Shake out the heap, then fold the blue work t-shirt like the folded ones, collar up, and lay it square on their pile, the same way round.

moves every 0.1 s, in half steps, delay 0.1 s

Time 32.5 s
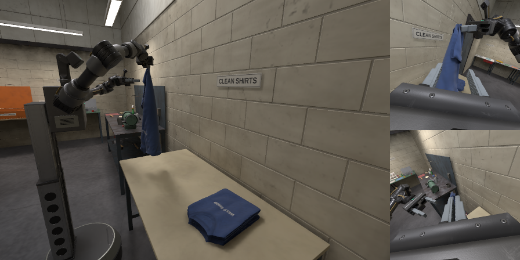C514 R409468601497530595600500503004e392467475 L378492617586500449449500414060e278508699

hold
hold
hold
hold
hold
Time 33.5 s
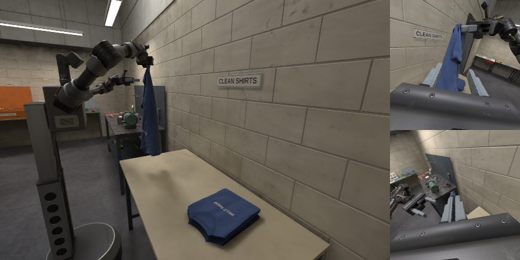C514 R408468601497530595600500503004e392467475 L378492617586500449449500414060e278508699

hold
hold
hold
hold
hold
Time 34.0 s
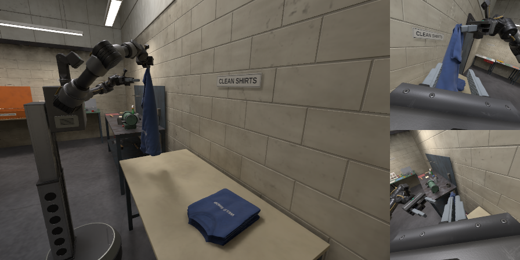C514 R408468601497530595600500503004e392467475 L378492617586500449449500414060e278508699

hold
hold
hold
hold
hold
hold
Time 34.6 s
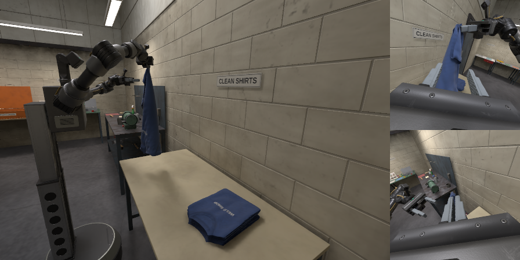C514 R408468601497530595600500503004e392467475 L378492617586500449449500414060e278508699

hold
hold
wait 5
L519500485
L540500473500500500496
L553500464
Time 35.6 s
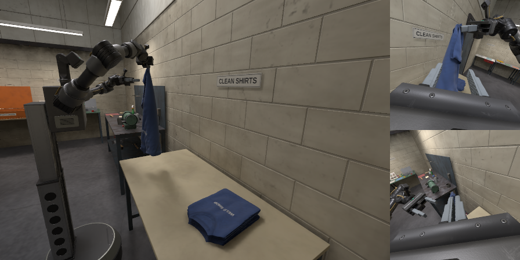C514 R408468601497530595600500503004e392467475 L380492616586499449449500414060e283507698

L554500466500500500494
L553500464
L551500468
L549498469
L545498471500498500500e549488473
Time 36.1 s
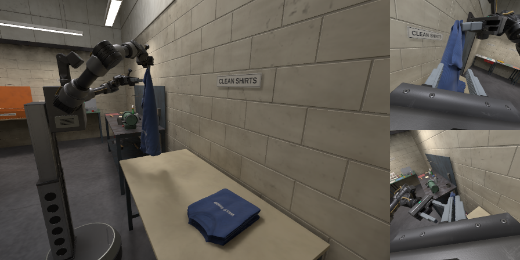C514 R409468601497530595600500503004e392467475 L393492607586500449449500414054e298507692

L530500479
L513500491
hold
L496498502500500500460
L496498502500500500460
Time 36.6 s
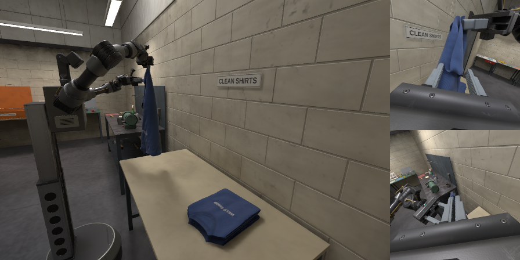C514 R409468601497530595600500503004e392467475 L399492604586500449449500414054e302505689

L498498501500500500460
L499500498500500500490
L501500497500500500490
L499500498500500500495
L500498500500500500495
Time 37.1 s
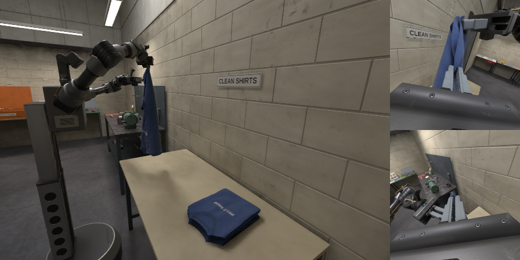C514 R409468601497530595600500503004e392467475 L398492604586500449449500414013e302505689

hold
L498500501
hold
hold
hold
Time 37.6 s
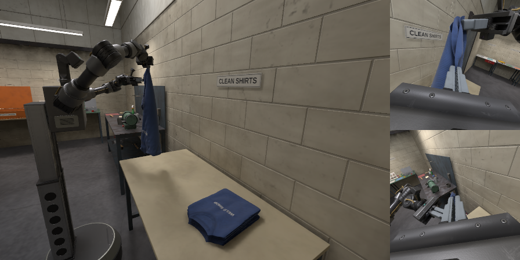C514 R408468601497530595600500503004e392467475 L398492604586500449449500414004e302505689

hold
hold
hold
hold
hold
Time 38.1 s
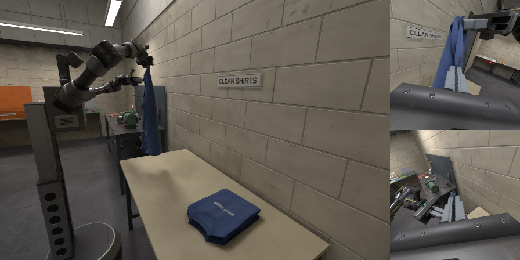C514 R408468601497530595600500503004e392467475 L398492604586500449449500414004e302505689

hold
hold
hold
hold
hold
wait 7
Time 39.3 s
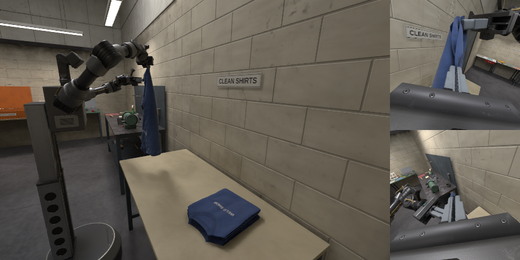C514 R408468601497530595600500503004e392467475 L398492604586500449449500414004e302505689

hold
hold
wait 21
R500500500 L488484520
R500502500 L477468542
R498504501 L470454553
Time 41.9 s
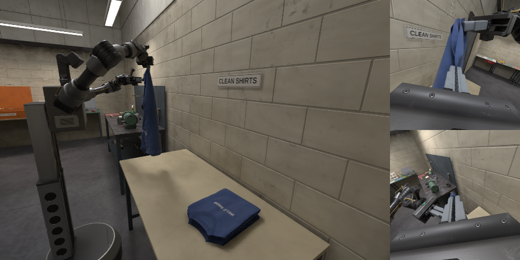C514 R409468601497530595600501503004e392467475 L397489608586500449449500414004e298504691

R496504502 L472452552
R498506501 L479442541
R502510499 L489436529
R504512500 L500432516504504503500
R504512500 L508432507506508506500
